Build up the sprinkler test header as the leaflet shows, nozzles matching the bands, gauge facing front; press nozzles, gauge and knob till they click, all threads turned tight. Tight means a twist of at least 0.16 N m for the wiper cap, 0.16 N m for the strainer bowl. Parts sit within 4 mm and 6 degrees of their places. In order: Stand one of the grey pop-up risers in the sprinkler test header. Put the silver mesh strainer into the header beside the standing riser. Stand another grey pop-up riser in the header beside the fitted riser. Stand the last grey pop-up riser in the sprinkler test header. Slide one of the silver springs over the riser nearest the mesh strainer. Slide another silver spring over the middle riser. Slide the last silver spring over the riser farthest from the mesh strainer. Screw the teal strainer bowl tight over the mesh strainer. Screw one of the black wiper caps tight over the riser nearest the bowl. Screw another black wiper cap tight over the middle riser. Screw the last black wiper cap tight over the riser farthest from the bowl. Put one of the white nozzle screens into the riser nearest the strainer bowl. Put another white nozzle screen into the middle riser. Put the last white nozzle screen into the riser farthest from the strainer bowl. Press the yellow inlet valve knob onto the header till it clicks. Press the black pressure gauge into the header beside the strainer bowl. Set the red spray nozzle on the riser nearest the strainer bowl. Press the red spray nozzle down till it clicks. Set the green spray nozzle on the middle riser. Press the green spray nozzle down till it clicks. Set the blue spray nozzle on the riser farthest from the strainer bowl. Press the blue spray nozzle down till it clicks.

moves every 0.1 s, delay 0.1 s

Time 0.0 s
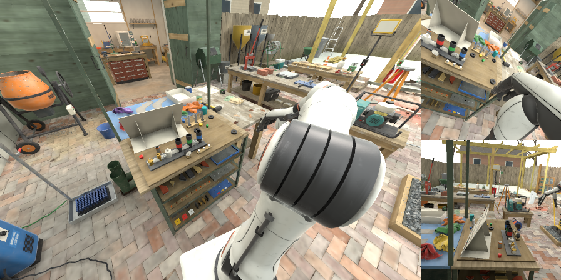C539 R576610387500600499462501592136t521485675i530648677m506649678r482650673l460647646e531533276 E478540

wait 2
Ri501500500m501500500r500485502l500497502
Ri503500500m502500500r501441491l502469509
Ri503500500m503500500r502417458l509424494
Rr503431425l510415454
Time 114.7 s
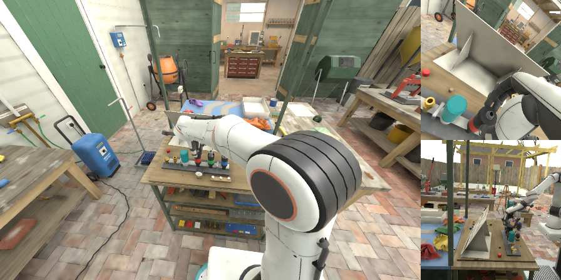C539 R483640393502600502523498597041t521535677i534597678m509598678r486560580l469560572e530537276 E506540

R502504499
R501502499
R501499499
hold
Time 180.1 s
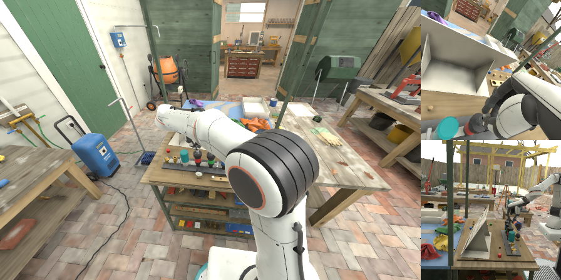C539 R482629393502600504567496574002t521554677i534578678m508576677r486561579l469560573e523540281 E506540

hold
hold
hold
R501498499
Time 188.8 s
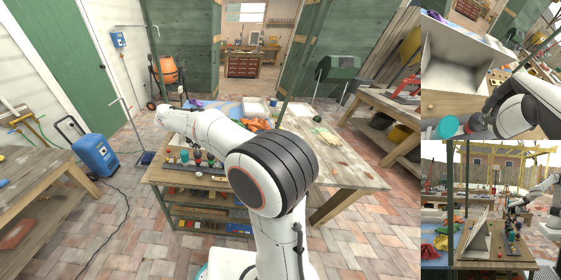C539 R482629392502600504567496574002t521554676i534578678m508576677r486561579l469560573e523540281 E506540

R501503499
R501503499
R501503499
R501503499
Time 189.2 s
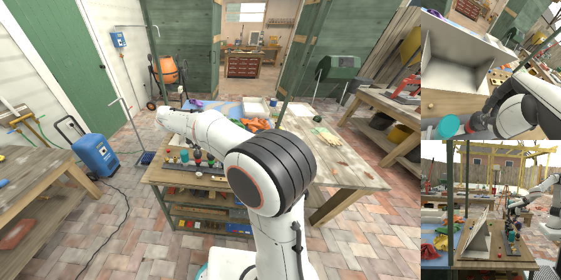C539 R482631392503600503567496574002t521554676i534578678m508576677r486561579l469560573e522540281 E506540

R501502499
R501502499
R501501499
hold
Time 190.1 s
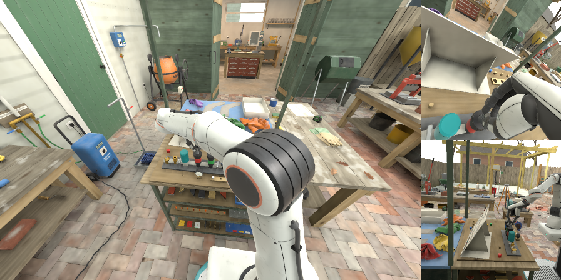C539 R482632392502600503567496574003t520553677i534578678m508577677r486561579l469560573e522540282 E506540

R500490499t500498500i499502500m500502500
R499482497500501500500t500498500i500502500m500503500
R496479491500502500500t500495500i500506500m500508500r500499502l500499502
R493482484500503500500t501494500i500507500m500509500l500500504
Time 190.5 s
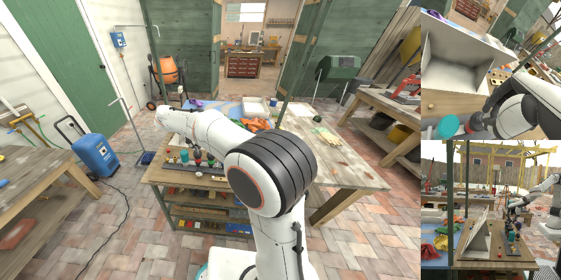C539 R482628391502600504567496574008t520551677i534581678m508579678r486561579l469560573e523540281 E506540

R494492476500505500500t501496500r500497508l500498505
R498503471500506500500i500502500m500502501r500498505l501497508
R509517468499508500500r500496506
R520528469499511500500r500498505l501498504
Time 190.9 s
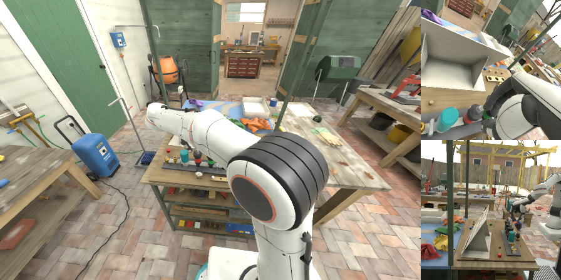C539 R479625382503600504572495569020t521546677i534587678m508587678r486558586l469557579e524538277 E506540

R530535473499513499500l501500502
R535536479499513499500r500500503l501500502
R537537486499512500500r500501502
R536537491499511500500r500501502
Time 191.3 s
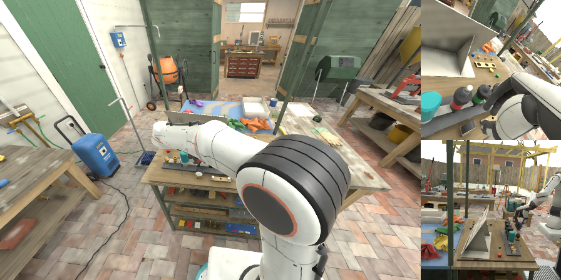C539 R491639371504600503583495555020t521545677i534587678m508587678r486556591l470556583e526537274 E506540

R529533494499509499500r500501502
R522528497499506499500
R513520499500503499500
R506512499
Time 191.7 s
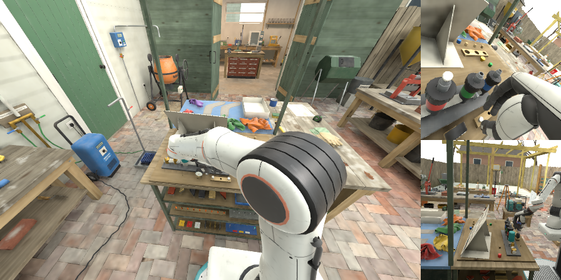C539 R503654368504600502590496544020t521545677i534587678m508587678r486557594l470556584e526538277 E506540

R502505499
R501501499500500500500
hold
hold
R501504500
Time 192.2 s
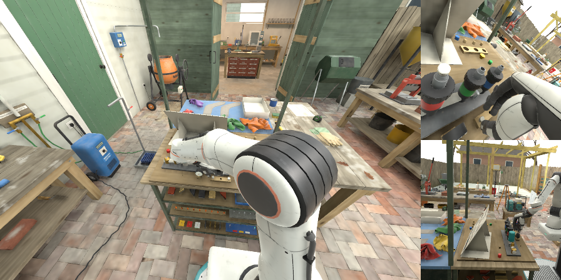C539 R505658368504600502590495543020t521545677i534587678m508587678r486557594l470556584e526538278 E506540

R501510500
R501515499
R501516499
R501512499
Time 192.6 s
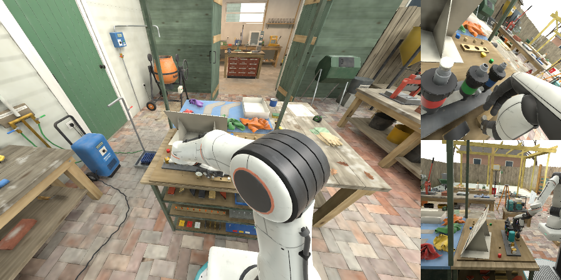C539 R505662368504600502590495543020t521545677i534587678m508587678r486557594l470556584e524539280 E506540

R501506499
R501502499
hold
hold
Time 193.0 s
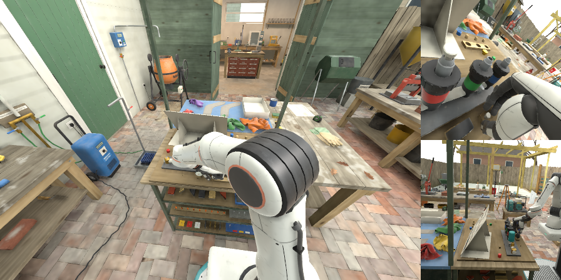C539 R505665368504600502590495543020t521545677i534587678m508587678r486557594l470556584e523540281 E506540

Rt500503500i500496500m500496500
R501500500t500505500i500494500m500494500
Rt500505500i500494500m500494500
R501500499t500505500i500494500m500494500
Rt500505500i500494500m500494500
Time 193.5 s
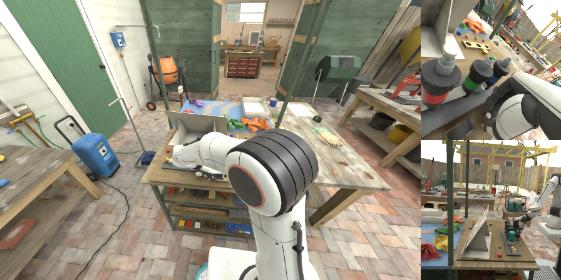C539 R505666368504600502590495543011t521550677i534582678m508581678r486557594l470556584e523540282 E506540

Rt500505500i500493500m500494500
Rt500502499i499498499m500499499
Rt501506498i499497498m500498498r500500498l500500499
Rt501510496i498496497m500497497r500500496l501500496
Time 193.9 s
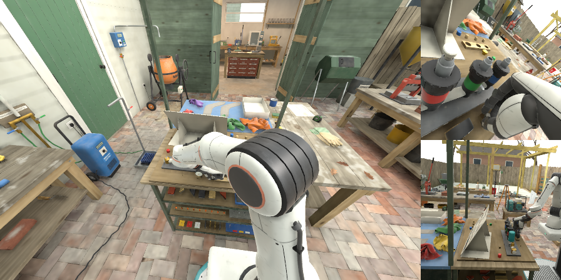C539 R505665368504600502590495543004t521552677i535577679m509577679r486557594l470556584e523540282 E506540

R501498499t501511497m500496498r500500496
R501492499t501509497r500500496l501501496
R501484500r500500496l501501496
R501476500500499500500i499494498r500500496
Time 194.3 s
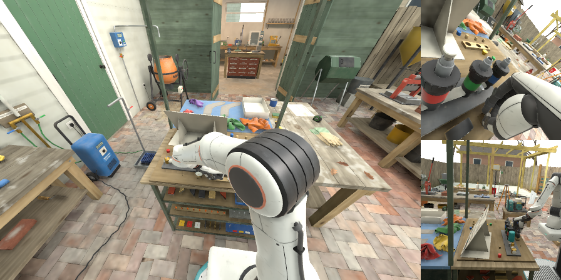C539 R505664368504600502590495543003t521553676i534578678m509577678r486557589l470556580e524540281 E506540

R501469500500498500500r499501496l500501497
R500461502500495500500r499501496l500501497
R500454504500492500500
R500451507500491500500r500501497l500501497
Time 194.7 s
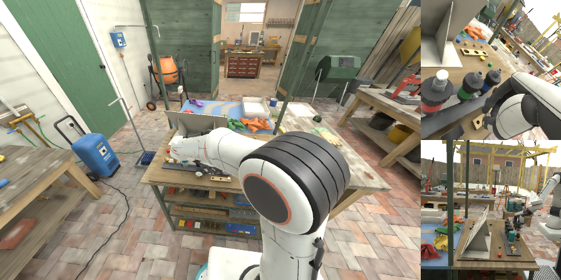C539 R504652369504600502588495546003t521553676i534578678m509577678r486557584l470558576e528537275 E506540

R500453512500490500500
R499456520500490500500
R498463525500490500500r499502498l500501499
R497474530500492500500
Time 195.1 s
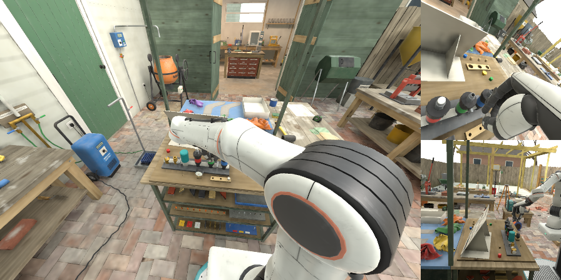C539 R504631375504600502581496559003t521553676i534578678m509577678r486558581l469559573e533534268 E506540

R497485531500494500500
R497496526501496500500r500502499
R499503519501497500500
R500507508
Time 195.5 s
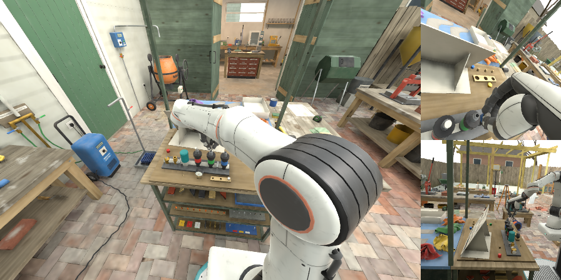C539 R502624387504600502574496567003t521553676i534578678m509577678r485560580l469560572e531536274 E506540

R500507502
R501504499
R501501499
R501499499501500500500
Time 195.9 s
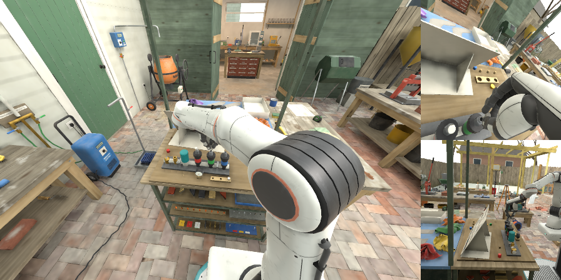C539 R502626390504600502574496568003t521553676i534578678m509577678r486561579l469560572e530537276 E506540

hold
R501500499
R501502500
R501503500499500501500
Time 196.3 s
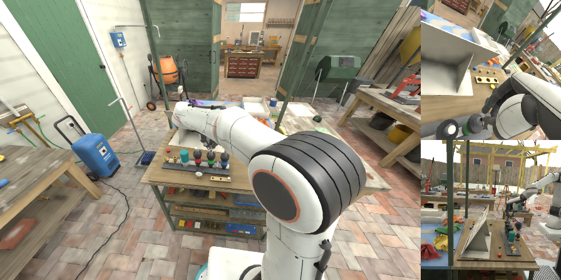C539 R502627390504600503574495568003t521553676i534578678m509577678r486561579l469560572e530537276 E506540

R502504500
R502504500
R501504499
R501504499
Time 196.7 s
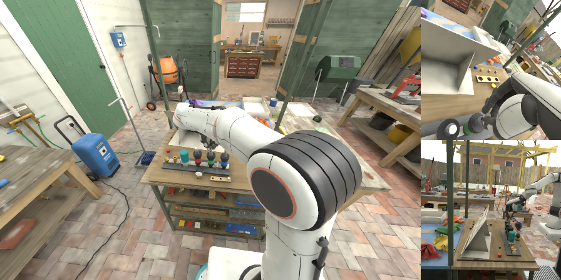C539 R502629390503600502574497568003t521553676i534578678m509577678r486561579l469560572e530537277 E506540

R501504499
R501504499
R501503499
R501503499
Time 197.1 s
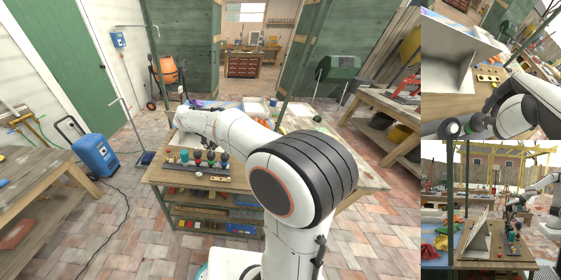C539 R502631390503600502574496568003t521553676i534578678m509577678r486561579l469560572e530537277 E506540

R501503499
R501503499
hold
hold
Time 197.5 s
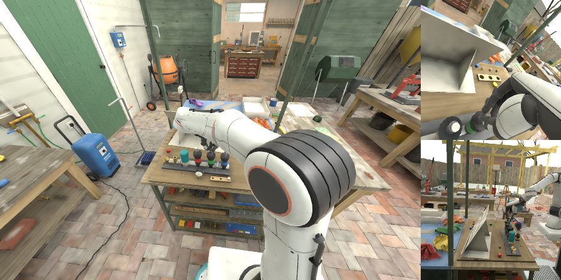C539 R502633390503600502574496568003t521553676i534578678m509577678r486561579l469560572e529537278 E506540

hold
Rt501504499i499497499m500498499
Rt501500500i500499500m500499500
R501498499t500499500i500501500m500501500
R501497499t500499500i500502500m500502500
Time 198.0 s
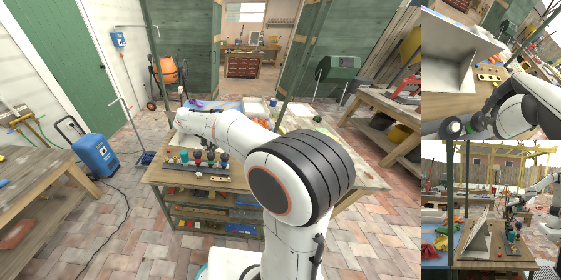C539 R502633390503600502574496568004t521552676i534578678m509577678r486561579l469560572e529537278 E506540

R501492499t500498500i500503500m500503500
R502486497t500497500i500503500m500503500
R503483489500499500500t500494500i500507500m500508500r500498505l501497503
R504484478500498500500t500496500i499506500l500498504
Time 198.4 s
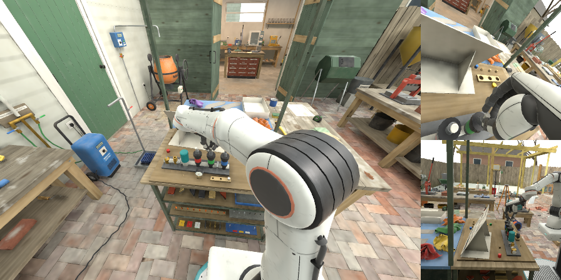C539 R502630390503600502574496568010t521550676i535581678m509581678r486561579l469560572e530537276 E506540

R508488465500496500500r500496506l501497508
R513492455500495500500r500498508l500499505
R521498453500494500500l501500503
R527503458500493500500r500501505l501500502
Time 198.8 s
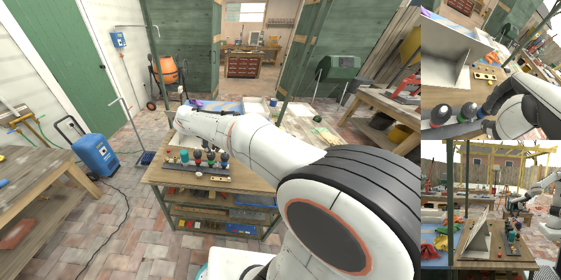C539 R505624377503600503570496571020t521546676i534587678m509587678r486557587l469556580e538533263 E506540

R531510470499493500500r500500503l501500502
R532517482499493499500r500500503l500500502
R530527494499493499500l500500503
R527536502500493500500
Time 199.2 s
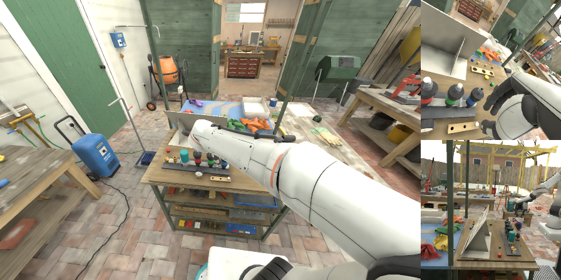C539 R517629363503600503561496579020t521546676i534587678m509587678r486557593l469556582e548533246 E506540

R521543506500493500500
R514545506500494499500l501499501
R507540504501496499500
R503532503501497500500
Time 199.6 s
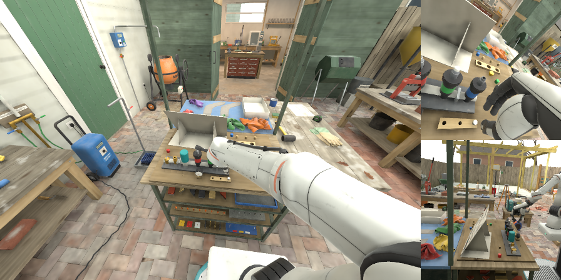C539 R526646365502600502553497585020t521546676i534587678m509587678r486557594l469556585e546533249 E506540

R501521501
R501513500
R500505500
R500501500501500500500
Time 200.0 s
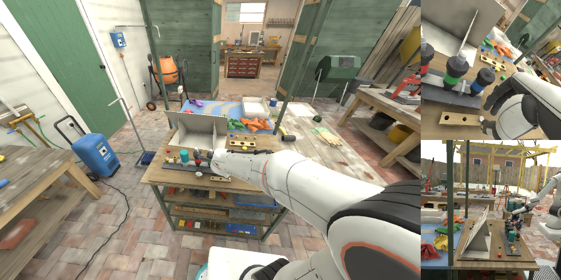C539 R527657365502600503550497586020t521546676i534587678m509587678r486557594l470555585e544532254 E506540

hold
hold
R501505500
R502512500
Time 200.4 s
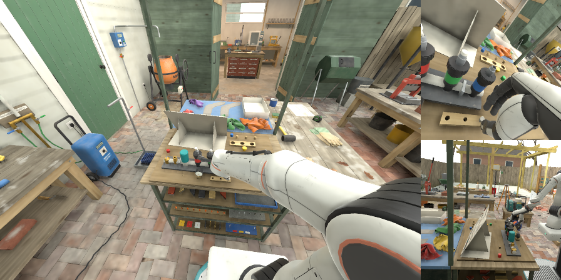C539 R527657366502600504550496586020t521546676i534587678m509587678r486557594l470555585e543532255 E506540

R502516500500500499500
R501516500
R500512500
R501507500
